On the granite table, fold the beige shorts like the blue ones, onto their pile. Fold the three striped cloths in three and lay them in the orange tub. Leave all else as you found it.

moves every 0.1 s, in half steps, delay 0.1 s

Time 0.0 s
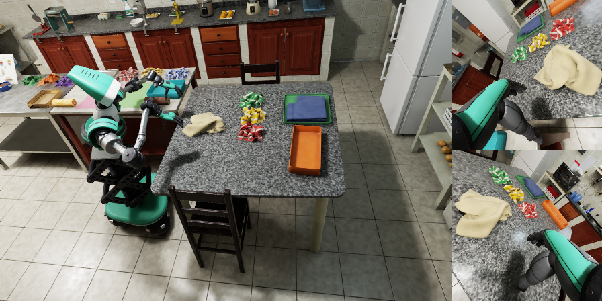C543 R381776615500600499598500522096t515488623i521606624m504606625r487607622l472604602e342760533 L368783711499600500402499478096t515512623i521394624m504394625r487393622l472396602e288772757

hold
B502501496
B508504487
B517507474
B525510461
B531513451
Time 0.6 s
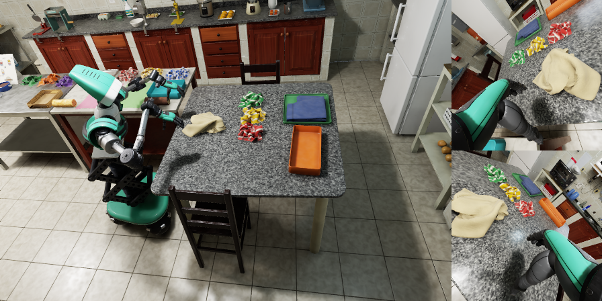C543 R383776612501600499599500517096t515488623i521606624m504606625r487607622l472604602e341760532 L375782708500600500401500483096t515512623i521394624m504394625r487393622l472396602e295772758

B535514445
B537515442
B537514442
B534513446
B529511454
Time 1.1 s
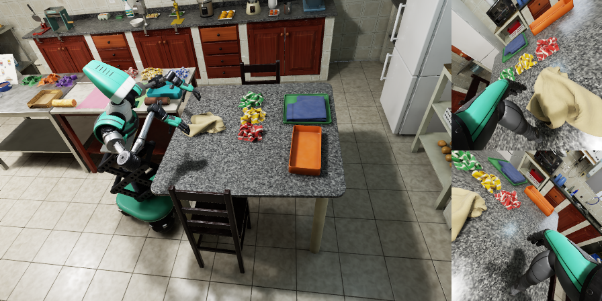C543 R394776598500600499600500497096t515488623i521606624m504606625r487607622l472604602e336760528 L405783693499600500400499503096t515512623i521394624m504394625r487393622l472396602e335772758

B522510464
B515507476
hold
hold
hold
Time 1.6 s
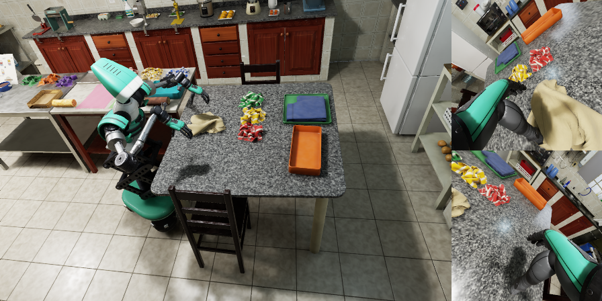C543 R398776591500600499599500488096t515488623i521606624m504606625r487607622l472604602e333760526 L418783684499600500401499512096t515512623i521394624m504394625r487393622l472396602e358772755

hold
hold
hold
R509506510501494498500t500503501i500499500m500499500r500498500l500499501 L511488512499506497500t500497501i500501500m500501500r500502500l500501501
R517510519501488496500t500510503i500495502m500497501r500495500l500496502 L523474525498512495500t500490503i500505502m500503501r500506500l500504502
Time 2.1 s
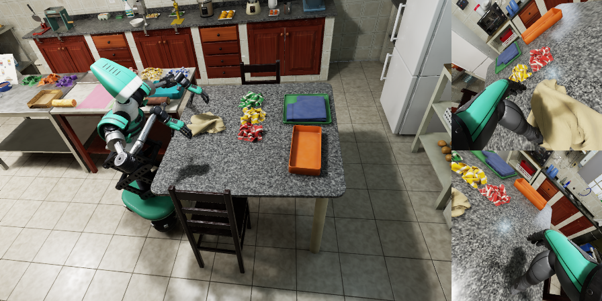C543 R398776591500600499599500488096t515488623i521606624m504606625r487607622l472604602e333760526 L418783685499600500401499512096t515512623i521394624m504394625r488393622l472396602e357772755

R530520530500480494500t500504501i500496501m500495500l500497502 L538460541498520493500t500496501i500504501m500505500r500505500l500503502
R540526538501476490500t500504501i500494501m500498500r500494500l500496502 L550454552496526492500t500494502i500507502m500503500r500507500l500505502
R547530542503474491500t500514503i500489502m500496500r500495500l500497502 L554448557494528492500t500483503i500512502m500505500r500504500l500503502
R545530541503472491500t500503500i500496500m500497500l500499500 L556446558495528490500t500497500i500504500m500503500r500504500l501500500
R545530541504472489500i500498499m500496500r500495500l500499500 L556444558495528490500t500502499m500504500r500504500l500502501
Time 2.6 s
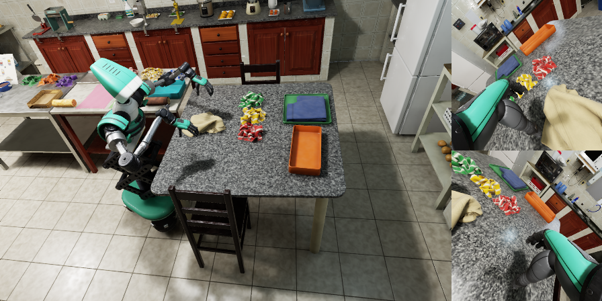C543 R408782599506600501600494507083t515500626i521595627m504601626r488598622l472599605e337764528 L429772696505600496405506532080t515498627i521406627m504400626r488402622l472401605e354769758

R545530541502472488500t500498498i500501499m500494500r500495500l500497502 L555446556495528490500t500505497i500498498m500506499r500505500
R545530541502472488500t500504498i500498499m500490499r500495500l501493503 L554446557497528490500t500497498i500501499m500504500r500505500l500507503
R545530541504472489500t500506499i500496500m500494500r500495500l501491504 L556446558497528490500t500497499i500505500m500506500r500505500l500506503
R545530541504472489500t500507499i500495500m500495500r500495500 L556446558495530490500t500496500i500505500m500505500r500505500l500507503
R545528541503474491500t500504500i500495500m500495500r500495500l500494501 L553450555495528490500t500495500i500505500m500505500r500505500l500507502
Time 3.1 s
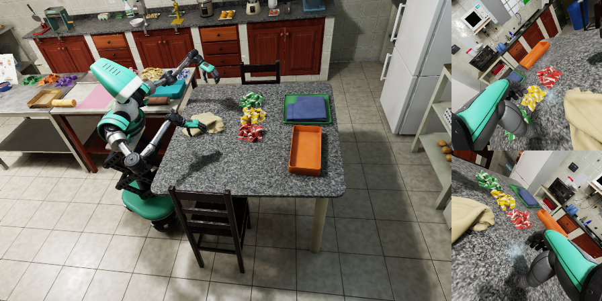C543 R420790610514599506593485532073t515504625i521592625m504591625r488591622l473591608e342770532 L444758711511599490417515554076t515498624i521408625m504407625r488409622l472407608e359766755

R537522532503478492500t500504500i500495500r500495500 L543458545497522490500i500504500m500505500r500505500
R525516524503484492500t500503500i500495500m500495500 L533470533498516493500t500495500i500505500m500505500r500504500
R512510513t500508500m500498500 L517484517t500499500i500501500m500501500
R503502503501498498500t501519499i500491500m500495500 L504492506501502498500t500488500i500506500m500503500
Rt500503500i500498500m500499500 Lt500498500i500502500
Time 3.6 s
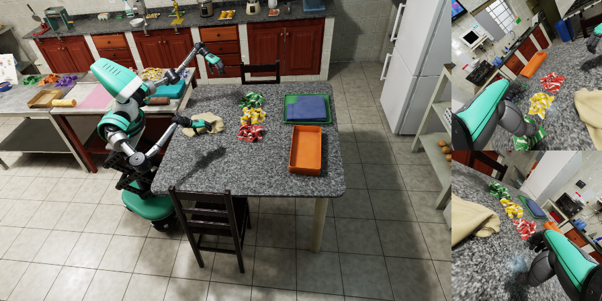C543 R427795617518598510587479545058t515512624i521585625m504585625r488585622l473587609e346773537 L453750720515598485428521566064t515492624i521414625m504413625r488415622l472414610e366760748

Rt500494500i500501500 Lt500491500i500506500m500504500
R500500500 Lt500504500i500499500m500501500
hold
L496510499502498501500i500498500
L488524498501494503500
